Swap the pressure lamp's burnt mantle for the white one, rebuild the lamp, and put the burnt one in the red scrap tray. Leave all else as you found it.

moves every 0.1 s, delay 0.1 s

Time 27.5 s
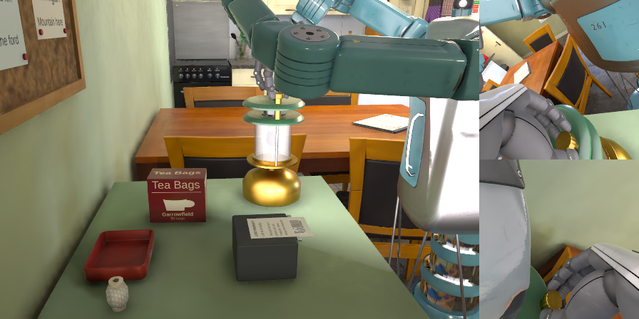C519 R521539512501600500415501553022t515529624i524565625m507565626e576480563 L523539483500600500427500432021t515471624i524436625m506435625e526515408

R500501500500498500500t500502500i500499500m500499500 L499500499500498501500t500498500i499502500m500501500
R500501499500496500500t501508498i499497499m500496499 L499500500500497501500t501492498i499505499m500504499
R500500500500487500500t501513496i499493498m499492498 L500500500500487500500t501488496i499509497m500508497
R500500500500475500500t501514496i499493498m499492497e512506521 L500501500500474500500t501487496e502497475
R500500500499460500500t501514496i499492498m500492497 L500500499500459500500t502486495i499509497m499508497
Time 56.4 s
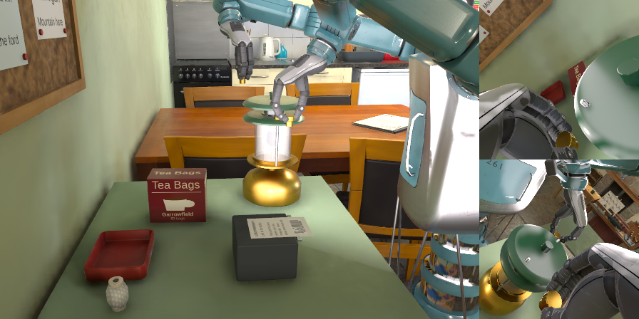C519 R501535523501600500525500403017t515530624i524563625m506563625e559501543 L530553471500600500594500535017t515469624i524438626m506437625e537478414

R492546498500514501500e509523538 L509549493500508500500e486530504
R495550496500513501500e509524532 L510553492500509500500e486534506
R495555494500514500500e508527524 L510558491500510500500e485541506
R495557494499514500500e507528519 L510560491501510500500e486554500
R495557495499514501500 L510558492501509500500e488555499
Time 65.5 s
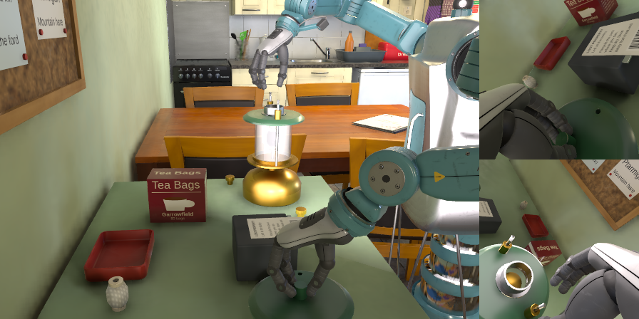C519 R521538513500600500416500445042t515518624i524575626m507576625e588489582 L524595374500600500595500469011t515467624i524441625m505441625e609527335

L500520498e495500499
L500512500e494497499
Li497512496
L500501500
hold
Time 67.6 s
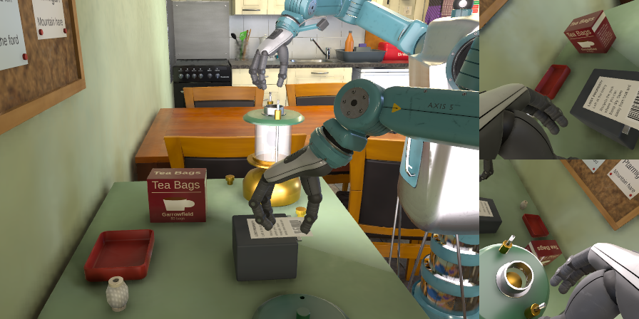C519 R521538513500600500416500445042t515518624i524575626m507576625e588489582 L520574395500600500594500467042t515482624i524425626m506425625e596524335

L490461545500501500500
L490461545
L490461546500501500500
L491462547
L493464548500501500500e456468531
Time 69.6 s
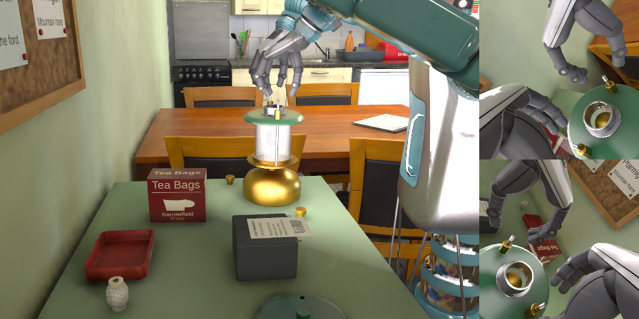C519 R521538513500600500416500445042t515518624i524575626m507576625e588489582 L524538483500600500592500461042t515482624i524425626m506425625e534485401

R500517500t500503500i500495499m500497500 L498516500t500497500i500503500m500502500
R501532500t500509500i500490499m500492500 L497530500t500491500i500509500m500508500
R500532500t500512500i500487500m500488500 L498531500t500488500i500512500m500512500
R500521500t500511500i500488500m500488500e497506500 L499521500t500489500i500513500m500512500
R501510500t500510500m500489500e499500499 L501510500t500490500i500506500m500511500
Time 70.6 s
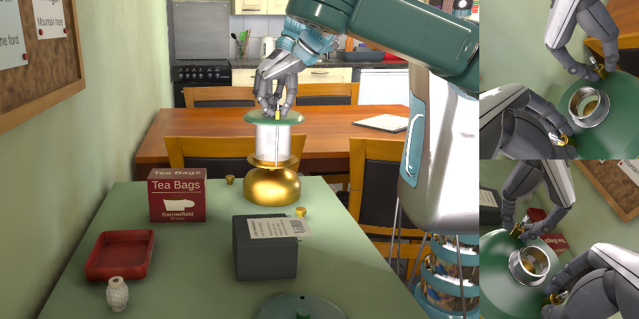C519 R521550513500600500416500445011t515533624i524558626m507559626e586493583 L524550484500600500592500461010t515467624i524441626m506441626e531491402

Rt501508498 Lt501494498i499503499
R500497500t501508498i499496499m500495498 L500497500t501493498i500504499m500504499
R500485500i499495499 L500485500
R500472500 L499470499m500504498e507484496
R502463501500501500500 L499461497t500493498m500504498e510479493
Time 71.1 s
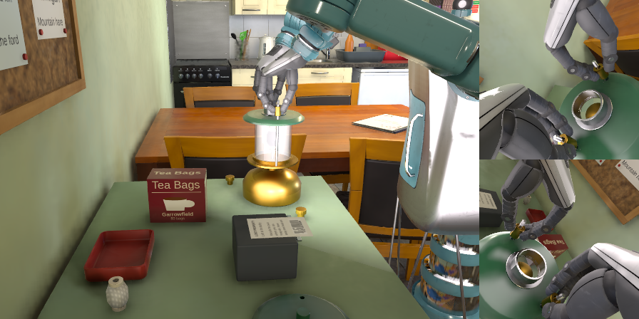C519 R521546513500600500416500445008t515535624i524558625m507558625e587492583 L524546484500600500592500461008t515465624i524442625m506442625e532490402

R506461504500504500500t500508497 L498462492t500492498i499504499
R517473513500511500500 L496477481500499500500
R528488522500519500500 L493497473
R533505524500526499500e531492514 L494522475500499500500t501492498
R533518520501530499500 L495542483500498500500m499504498
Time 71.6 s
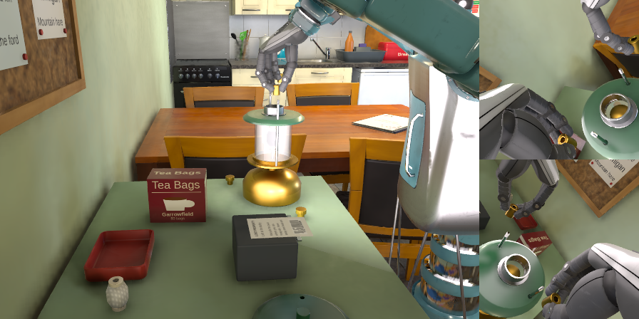C519 R530533519499600500407499463007t515535623i524557625m507558625e595486586 L521535475500600500593500462007t515465624i524443626m507442625e536485393

R526534511501531499500 L496553488i499504498
R518547501500532499500 L497558489500498500500e491528494
R513554494500532500500 L497560489t501491497
R512555492500531500500 L497560489500498500500
R512556492500531500500e449512466 L498559490i499505499m500504499e494533500
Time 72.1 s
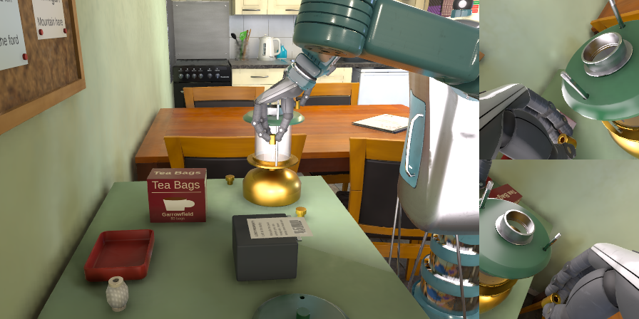C519 R541555522500600500402500519007t515535623i524557625m507558625e594485584 L520564468500600500594500465007t515464624i524442625m506443625e532499388

R512557493500532500500e446520461 L498559490500499500500e495533498
R512556492500532501500e449531460 L497559490500499500500e497535499
R512556492500531501500e455542462 L497559489500498500500e499538499
R512557492500531500500e463549464 L499552493e499532502
R512556493500530500500e473551468 L500542496e500526503
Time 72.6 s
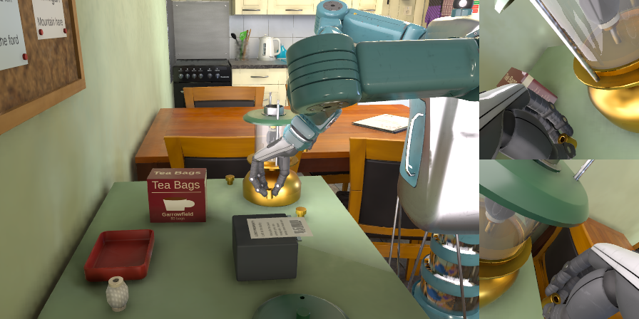C519 R547585518500600500428500569007t515535623i524557625m507558625e568498565 L519595463500600500595500468007t515464624i524442626m506443625e530518388

R508548495500521500500 L499528499e500518503
R504538498500510500500e494537490 L500515499e500510502
R502526499500504500500e499528500 L501507500
R501515500e502520503
R500506500
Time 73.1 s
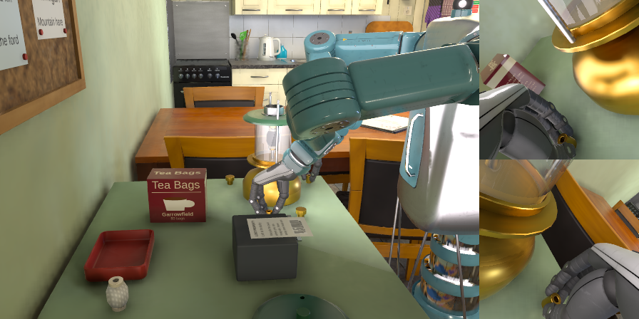C519 R550605516500600500448500586007t515535623i524557625m507558625e561520556 L518606463500600500595500468006t515464624i524443626m506443625e530526389

hold
hold
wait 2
Rt502508498
hold
hold
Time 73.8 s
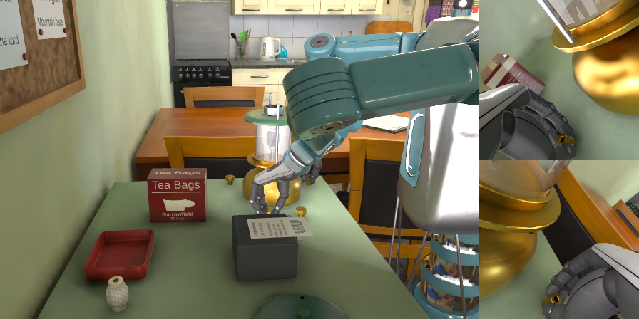C519 R550606516500600500448500586007t515535623i524557625m507558625e561523556 L519606463500600500595500468006t515464624i524443626m506443625e530526389

Rt500504499i499498499m500498499 Lt500496499i499503499m500502499
Rt499500500i500499500m500501500 Lt499500500i500501500m500501500
Rt499499500i500501500 Lt500501500i500499500m500499500
R500499500500499500500t500498500i500502500m500502500 L500500500500499500500t500501500i500498500m500498500
R500499500500500500500t500498500i500503500m500502500 L500500500500500500500t500502500i500497500m500497500
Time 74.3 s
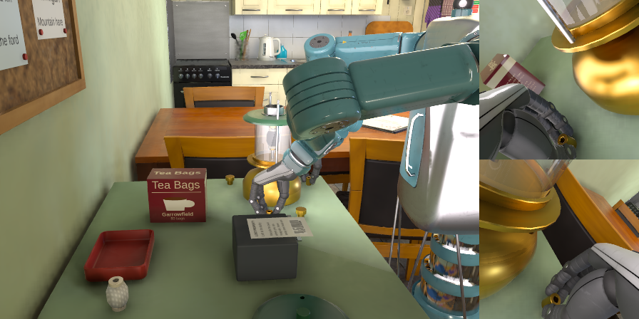C519 R550606516500600500448500585010t515534624i524558626m507559625e561523556 L518606463500600500595500468009t515466624i524442626m506442625e530526389

R500500500t500497500i500503500m500503500 Lt500503500i500497500m500497500
Rt500492500i500510500m500510500 Lt500509500i500490500m500490500
R500498500t500486500i500514500m500514500 L499498500t500514500i500486500m500486500
R499485501499499500500t500482500i500518500m500518500 L500485500t500518500i500483500m500483500
R498471502497497501500t500480500i500518500m500518500 L501469500500499500500t500519500i500483500m500482500
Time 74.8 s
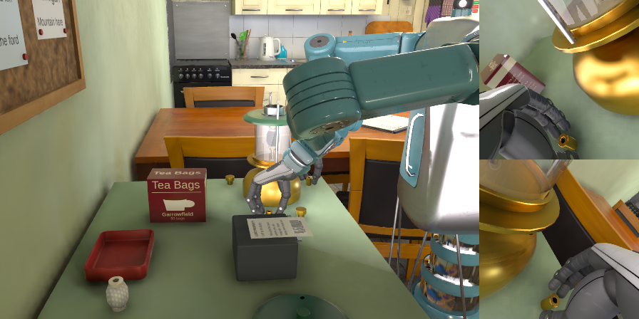C519 R550605516500600500448500585033t515523624i524571626m507571625e561522556 L518605462500600500595500468032t515477624i524430626m506430625e530526389

R494466506489492503500t500480500i500518500m500518500 L503454498500496500500t500516500i500485500m500484500e500471493
R489467510481487505500t500480500i500518500m499518500e537478557 L505445496500494500500t500510500e502466493
R486470514476484506500t501482499i500515500m499518500e556488570 L507441495500493500500e504464493
R485472515474482507500t501486499i500513499m500516500 L508440494500492500500e506464496
R484474514473481507500 L508441493499491500500e506465495
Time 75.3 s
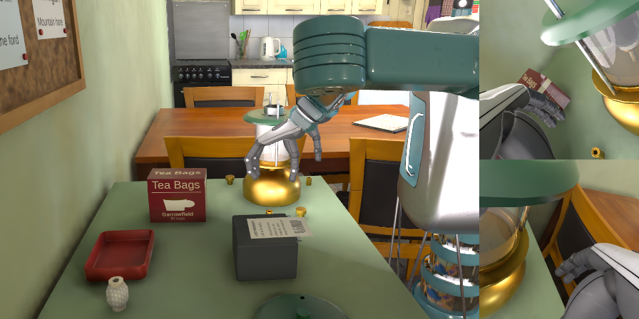C519 R545588520496596471432518571090t515494624i524598626m506599626e575512578 L521579461500600501597501476068t515495624i524412626m506412625e531512386

R483474513473480508500i500506499 L508441494499491500500
R483475514473480507500t500499500 L508441494499492499500
R483476514473481507500 L507441494500492499500e513464498
R483479511475484507500 L506448495500492499500
R483483508479487506500e514510505 L505456496499493500500
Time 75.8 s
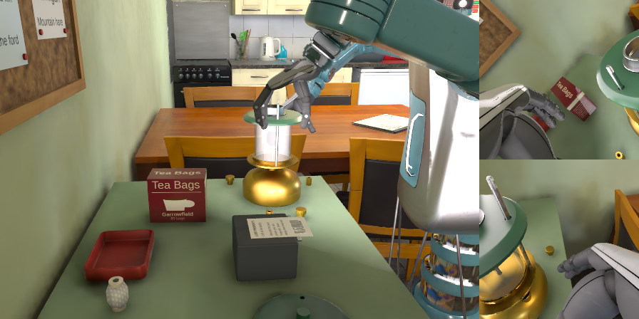C519 R537574525504571430410533529096t515488623i524604625m507606626e608512599 L525548457499600501600501491068t515495624i524412626m506411625e535494383

R483487506481488506500e505520502 L505461496499495500500
R482490503481487506500e497532499 L504467496500496500500
R481491499479486506500e488537495 L503473497500496500500
R478494494477484506500e478543489 L502482498
R474496490475482508500e468549480 L501491499
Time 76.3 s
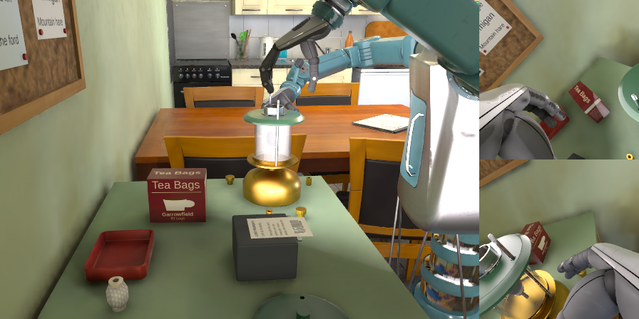C519 R528567525518543412404529495096t515488623i524604625m507606626e609524599 L527530456499600501600501500068t515495624i524412626m506411625e540483383

R471498486474481508500e460555468 L500498500500499499500
R470500483473482508500e453556455
R473503483476484507500e453547448
R479503486481487505500e458531449
R486502490488491503500e470515460
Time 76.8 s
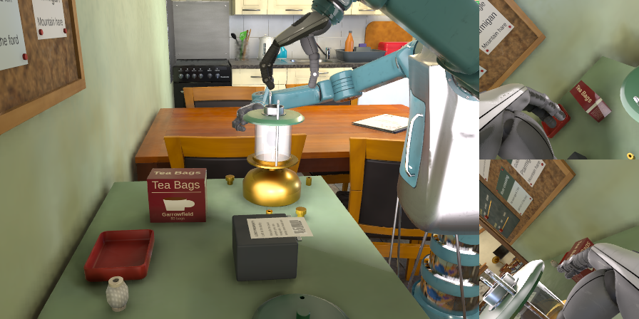C519 R514565518544506410410505456096t515488623i524604625m507606626e588550580 L527529456500600500600500501068t515495624i524412626m506411625e541482383

R494501495494496501500
hold
hold
hold
R505501491
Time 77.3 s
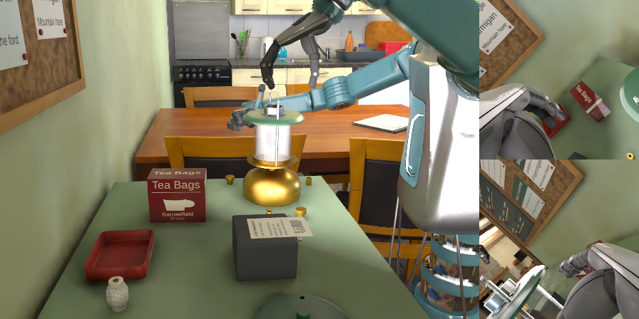C519 R512565516549499413413500451096t515488623i524604625m507606626e580554570 L527529456500600500600500501068t515495624i524412626m506411625e541482383

R510501482e513512504
R513501478e515516502
R512501478501500500500e514516499
R511501479
R511500480
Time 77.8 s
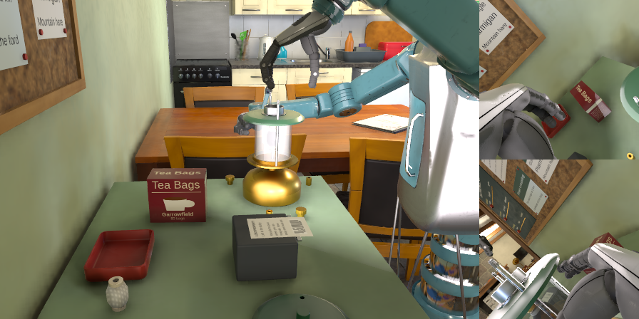C519 R518566507549500413413500451096t515488623i524604625m507606626e585560571 L527529456500600501600500501068t515495624i524412626m506411625e541482383

R510500482
R509501484
R505500490
hold
hold
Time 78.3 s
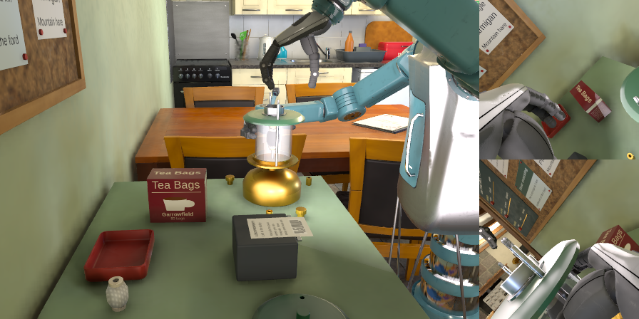C519 R522566499549500413413500451096t515488623i524605625m507606626e589563571 L527529456500600500600500501068t515495624i524412626m506411625e541482383

hold
Rt500507501i500499500m500494499
Rt500513501m500489499
Rt500511501m500488500
Rt500503502m500499501
Rt500517506i500493502m500494501
Rt501530507i499486504m499487501
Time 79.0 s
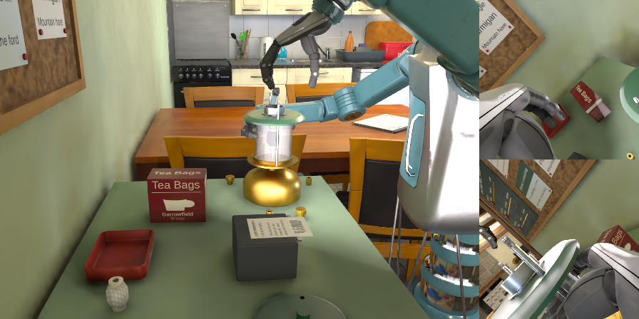C519 R522566500549500413413500451096t515487621i524606624m507601625e589563571 L527529456500600500600500501068t515495624i524412626m506411625e541482383

R501500499500500500500t501538504i499482504m499482500
Rm499482499
R501495500t500534502i499484503m500482499
R501486499m500481499
R500474500
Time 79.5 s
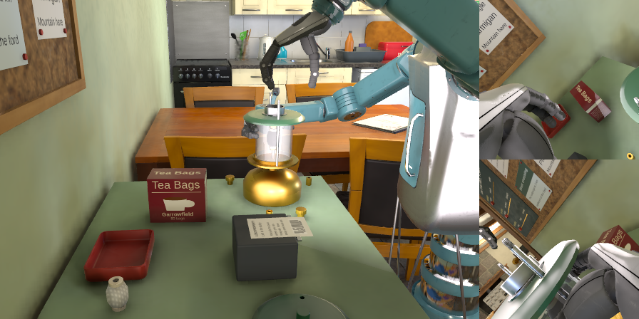C519 R522565499549500413413500451090t515495625i523600626m506599625e589563571 L527529456500600500600500501068t515495624i524412626m506411625e541482383

R500464500
R500458500t504533502e497482512
R500454500e495480512
R500453501e495480511
R500453500e494480509
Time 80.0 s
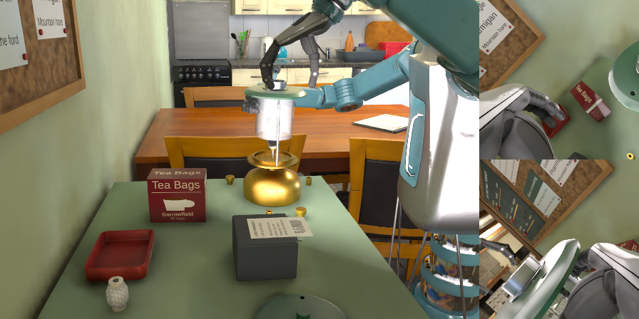C519 R522547499549501413413500451090t514495625i523600626m506599625e587556576 L527529456500600500600500501068t515495624i524412626m506411625e541482383

R500453500
R500453500
R500457502
R500463506
R499472513
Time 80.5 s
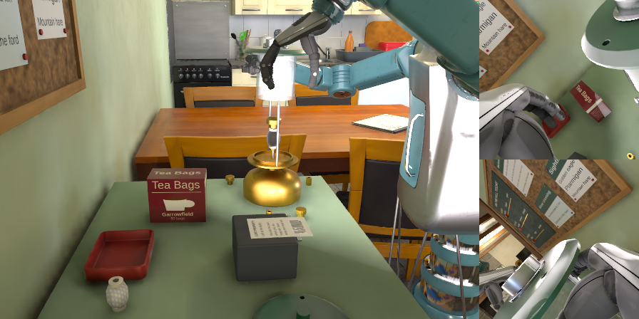C519 R522523499549501413413500451090t514495625i523600626m506599625e584545580 L527529456500600500600500501068t515495624i524412626m506411625e541482383

R498481521
R497489530e503498503 L499503507
R497495539e505499504 L498508518500501501500
R496499544 L497515531500502501500
R496500546e502499502 L496521542499503500500
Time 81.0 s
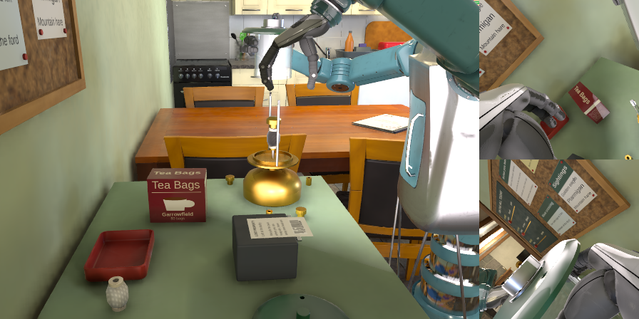C519 R521514512548500413413500452090t514495625i523600626m506599625e584541582 L527531459500600501600500500068t515495624i524412626m506411625e539482386

R497500546 L494524548500503500500
R497500545 L494525550500503500500
R497499545t504532502 L495525549500503500500
R497499545 L495524549e496512547
R496499543 L495521543501502501500e500510542
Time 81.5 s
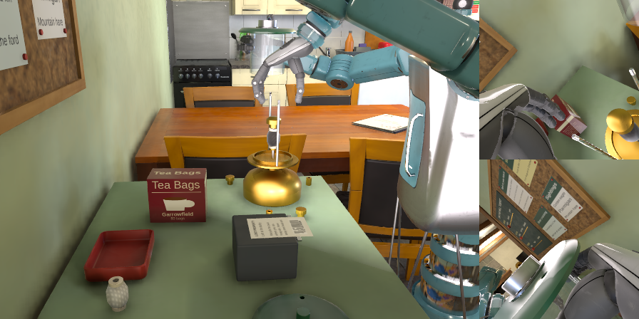C519 R519514537548500412412500452090t514495625i523600626m506599625e584538583 L524543483500600499600500495068t515495624i524412626m506411625e533487411

R496499539 L496516533501502501500
R498499530 L498510520
R499499521 L499504509501501500500
R499499513 L500501502
hold
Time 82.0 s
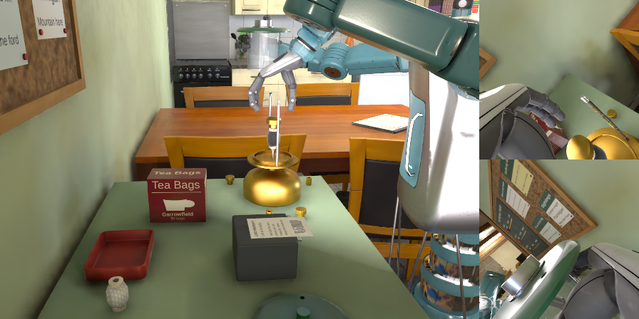C519 R517514555548500412412500452090t515495625i523600626m506598625e579529580 L522550498500600499600500493068t515495624i524412626m506411625e533491425

hold
hold
hold
L501511499t501493500i500504500m500506500
L501520499t501488500i500509500m500511500
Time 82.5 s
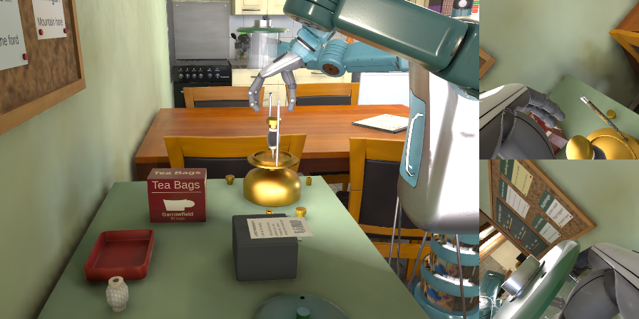C519 R517514557549500413413500451090t515495625i523600626m506598625e577528579 L522550498500600500600500492068t515495624i524412626m506411625e533491425

L501520499t500487500i500510500m500512500
L500514500t500489500i500510500m500512500
L500507500t500490500i500512500m500512500
Lt500491500i500513500m500511500
Lt500491500i499507500m500506500
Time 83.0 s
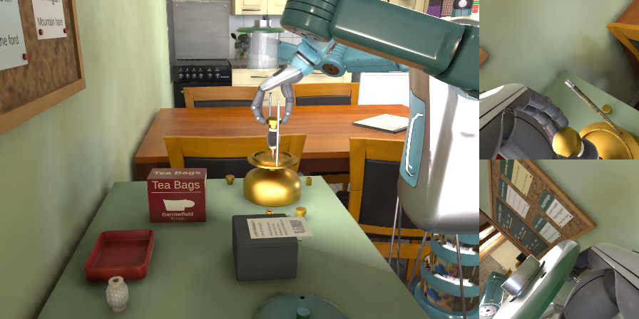C519 R517514557549500413413500451090t515495625i523600626m506598625e577528579 L522558498500600500600500492035t515479624i524428626m506429626e532495426

Lt500498499i499503499m500502499
Rt502531502 Lt501487496i498507497m500507496
Lt502476493i498513496m500512495
Lt503473492i498514496m500514495
Lt503472491i498515496m500514495
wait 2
L500497500
L500494500
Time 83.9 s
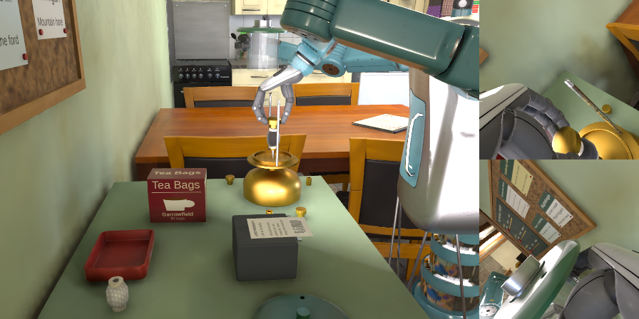C519 R517514557549500413413500451090t515494625i523599626m506598625e577528579 L522558498500600500600500492029t515476624i524432625m506432625e532495426

L500491500
R501499500 L500489499
L500489499
L500488500
L501492500
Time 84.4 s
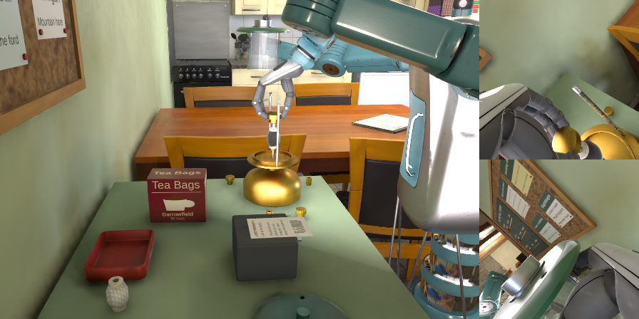C519 R517514557549500413413500451090t514494625i523599626m506598625e577528579 L522554498500600500600500492029t515476624i524432625m506432625e532493425

L501497500
hold
L500500500
Rm499481500 L498500499500501500500t502475492i499514496m499513495
L486500496500506500500t501479494i499512497m499511496e498499488
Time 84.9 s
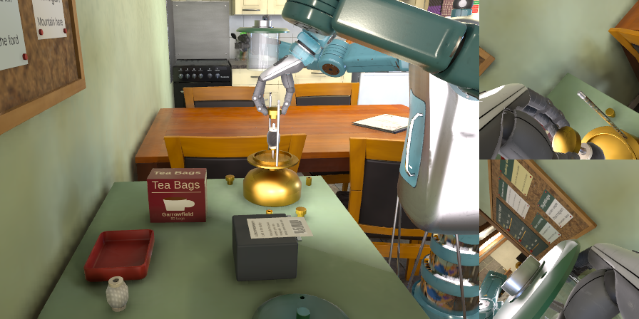C519 R517514557549500413413500451090t514494625i523599626m506598625e577528579 L522552498500600500600500492029t515476624i524432625m506432625e532492425

L472501493500513500500t501482496i499510498m500510497e495502476
L460504488501520500500t501484496i498509498m500509497
L456510483501525500500t501486496i498508498
L466524477500527500500t501486497i499507498m500508498
L480537473500528500500t501487497m500507498
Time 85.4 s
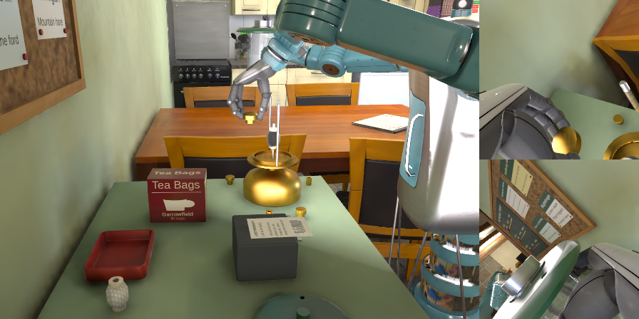C519 R517514557549500413413500451090t515494625i523599626m505598626e577528580 L505555492500600500592500462030t515477624i524432626m506432625e529496411

L493546471501528500500e499528455
L499549469501526500500t501487498i499506499e503526458
L501550469500526500500t501488498
L501550470500526500500m500506498
L501551470500525500500
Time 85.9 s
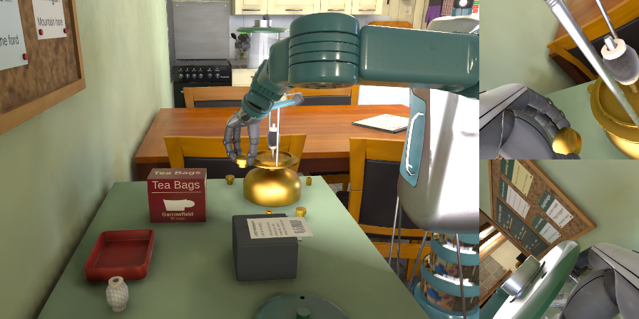C519 R517514557549500413413500451090t515494625i523599626m505598626e577527579 L503580476500600500563500422031t515478624i524432626m506432625e529511389

L501550472500524500500e505518483
L501544480501517500500e502516493
Rt502530503i500487503 L500537490501509500500e500516500
L500525496500504500500
L500515499
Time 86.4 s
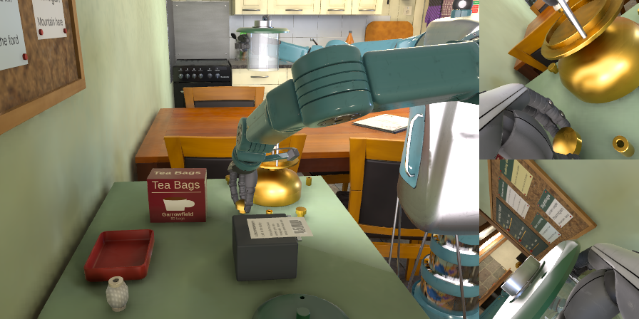C519 R517514557549500413413500451090t514494625i523599626m505598626e577528580 L503603466500600501537500407031t515478624i524432626m506432625e531521382

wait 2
L500501500
hold
Lt501491498i499504499m500504498
Lt500497500i500501500m500501500
Lt500501500i500499500m500499500
Lt500501500i500499500m500499500
Lt500502500i500498500m500498500
Lt500502500i500497500m500497500
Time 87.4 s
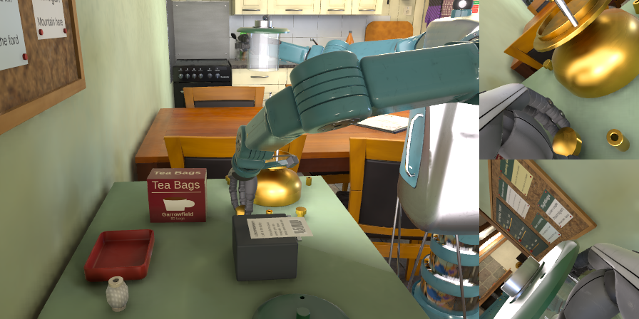C519 R517514557549500413413500451090t514493625i523599626m505597626e577528580 L503606466500600500536500407034t515480625i525431626m506431625e531523383

Lt500505500i500493500m500493500
Lt500510500i500488500m500488500
L500497500t500513500i499485500m500485500
L500486500t500509500
Rt501530503m501482500 L500472502500498500500
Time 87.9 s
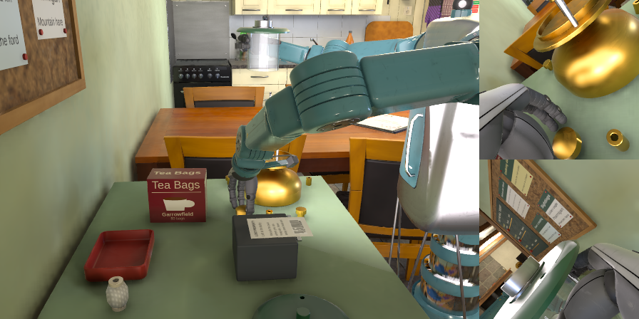C519 R517514557549500413413500451090t514493625i523599626m505597626e577528580 L503605466500600500536500407059t515491625i524417626m506417625e531523383

L501460509500492500500
L500453517500485500500e498477506
L499450524500480500500
L500451528500477500500
L500452529500476500500
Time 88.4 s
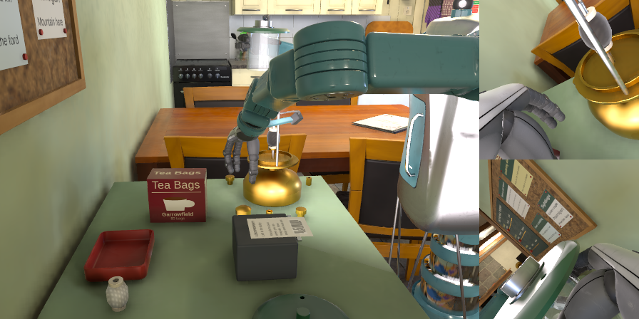C519 R517514557549500413413500451090t513493625i523599626m506598626e577528580 L503582474500600501557500418065t515494625i524413626m506413625e531513384

L499452529500475500500e495474534
L500452529500475500500e497471539
Rt504530503 L502453529500475500500e500471541
L510463527500475500500e502473542
L520476523500474500500
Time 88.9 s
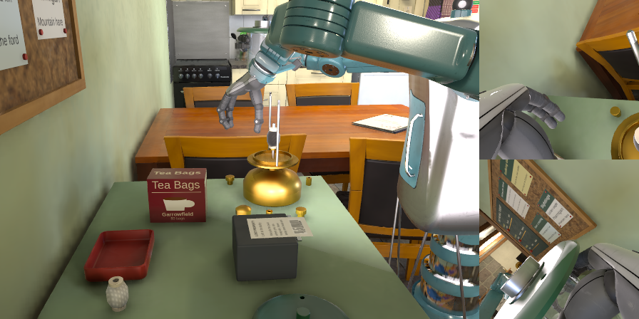C519 R517514557549500413413500451090t513493625i523599626m506598626e577528580 L503558489500600501587500451065t515494625i524413626m506413625e529500401

L533494519499474500500
L541506515499476500500
L538511511500481501500
L528510507500486501500
L515506503500493500500
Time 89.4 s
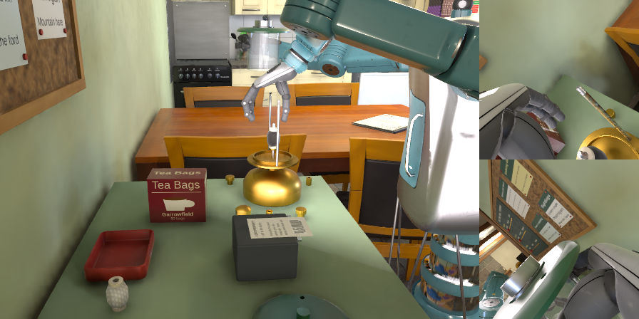C519 R517514557549500413413500451090t514493625i523599626m506597626e577528580 L520557498499600500599501490065t515494625i524413626m506413625e531494423

hold
hold
hold
L500515500500500499500t500497500i500501500m500503500
L500528500t500491500i500506500m500508500e497514505
L500528500t500488500i500510500m500512500e498511505
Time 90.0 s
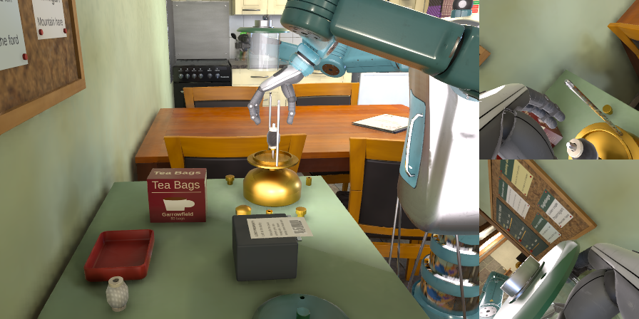C519 R517514557549500413413500451090t514493625i523599626m506597626e577528580 L522560498500600500600500494065t515493625i524413626m506413625e532496426

L500518500t500489500i500510500m500512500
L501510499t500490500i500511500m500512500
Lt500490500i500513500m500512500
Lt500490500i500512500m500505500
Lt500496500m500506500
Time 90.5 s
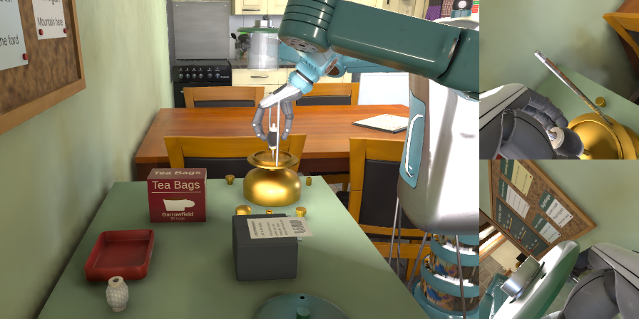C519 R517514557549500413413500451090t514493625i523599626m506597626e577528580 L522569498500600500600500494033t515478625i524429626m506431626e531500428

Lt500499499i500502499m500502499
Lt501495498i500503498m500504498
Lt501493498
L500497500t501491498i499504499m500504499
L500484500
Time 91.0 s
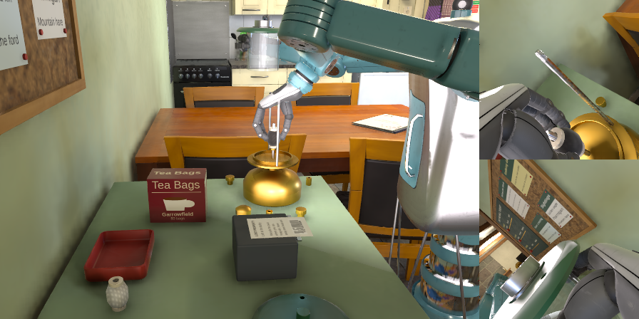C519 R517514557549500413413500451090t514493625i523599626m506597626e577528580 L522569498500600500600500494027t515476624i524434625m507434625e531499428

L500468500
L500455500t501493499
L497451499
L486463492500501500500e503483484
L474480484500502500500e499491476
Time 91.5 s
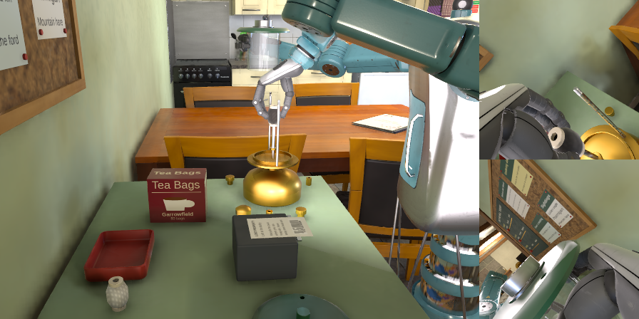C519 R517514557549500413413500451090t514493625i523599626m506597626e577528580 L522552498500600500600500494026t515476624i524434625m507434625e533492425

Rt504529503 L461493475500504500500e495501467
L453500469500505500500e493509461
L457511463500506500500e494513457
L469522459500506500500t500491498i500505499m500505498e496516456
L489534459500506500500t500490498e497519457
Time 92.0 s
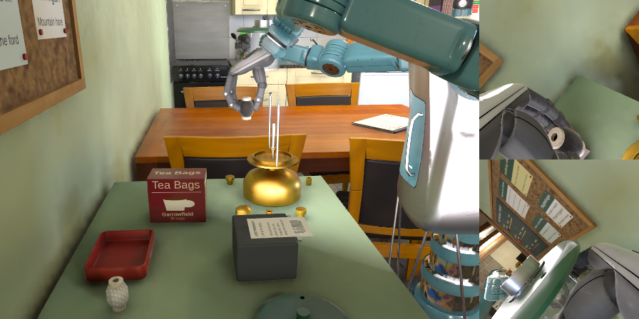C519 R517514557549500413413500451090t516493625i523599626m506597626e577528579 L503548484500600500599500487026t515476624i524434625m507434625e531492407

L506543462500506500500t500489498m500506498e500523460
L516547465500505500500i499505499e502523462
L520547466500505500500t501492499i499504499m499504499e504523466
L523547466500505500500e506524467
L523548467500504500500e507527469
